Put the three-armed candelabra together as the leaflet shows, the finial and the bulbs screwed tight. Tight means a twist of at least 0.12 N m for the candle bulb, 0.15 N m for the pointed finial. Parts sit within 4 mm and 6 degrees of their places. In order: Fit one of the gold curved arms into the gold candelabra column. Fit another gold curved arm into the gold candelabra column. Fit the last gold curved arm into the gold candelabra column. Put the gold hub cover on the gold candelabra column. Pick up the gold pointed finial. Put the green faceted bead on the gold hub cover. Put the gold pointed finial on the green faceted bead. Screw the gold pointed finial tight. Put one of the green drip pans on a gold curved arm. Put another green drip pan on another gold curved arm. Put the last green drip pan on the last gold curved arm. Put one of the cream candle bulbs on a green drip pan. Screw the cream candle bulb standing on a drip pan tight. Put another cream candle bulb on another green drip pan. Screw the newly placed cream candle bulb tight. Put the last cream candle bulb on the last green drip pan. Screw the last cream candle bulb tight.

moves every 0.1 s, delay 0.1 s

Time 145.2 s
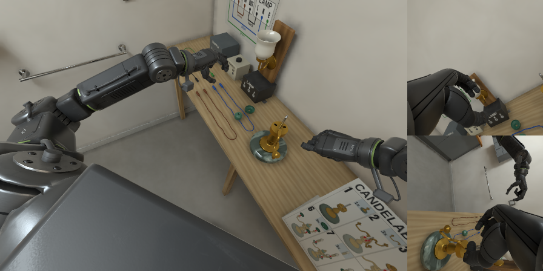C557 R580605308512590541409493540013t514521591i514558591m506536562r491534556l482533550e629556217 L514586366547585526433553448036t513485604i520436605m505437605r492466555l482467550e411579312 E526557

B500499497
B501497488
B503494475
B504491461
B504489450
B505486440
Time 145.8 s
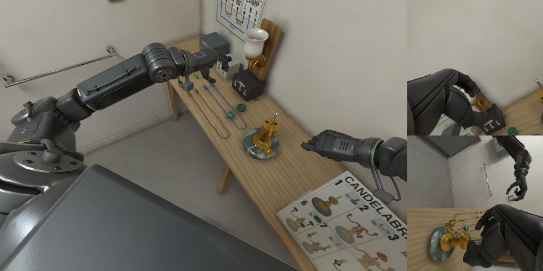C557 R580605308512590541409494540013t514521591i514558591m506536562r491534556l482533550e630556217 L514586366547584526433553448036t513485604i520436605m505437605r492466555l482467550e412579312 E526557

B506484432
B506483426
B506482423
B506482423
B506483426
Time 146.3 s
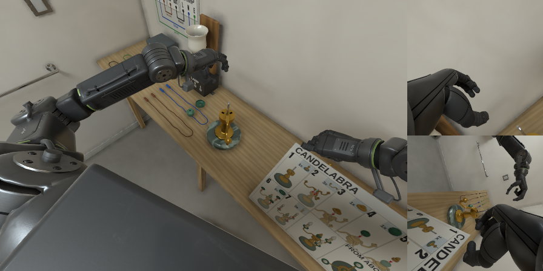C557 R580605308512590541409493541013t514521591i514558591m506536562r491534556l482533550e630556212 L514586365547585526433553448036t513485604i520436605m505437605r492466555l482467550e415579314 E526557

B506484430
B505485437
B504487447
B504490458
B503493470
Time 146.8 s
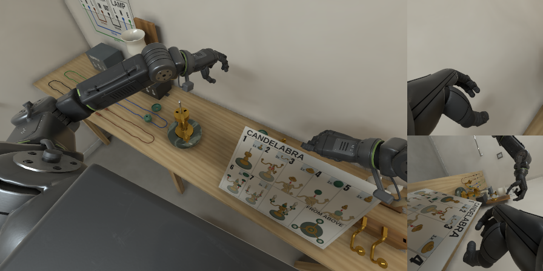C557 R579605308511590541409493540013t514521591i514558591m506536562r491534556l482533550e628556216 L514586365547585526433553448036t513485604i520436605m505437605r492466555l482467550e410579312 E526557

B501497484
hold
hold
hold
hold
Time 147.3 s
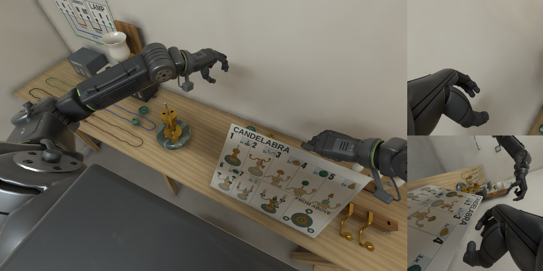C557 R580605308512590541409493540013t514521591i514558591m506536562r491534556l482533550e629556217 L514586366547585526433553448036t513485604i520436605m505437605r492466555l482467550e411579312 E526557

hold
hold
hold
hold
hold
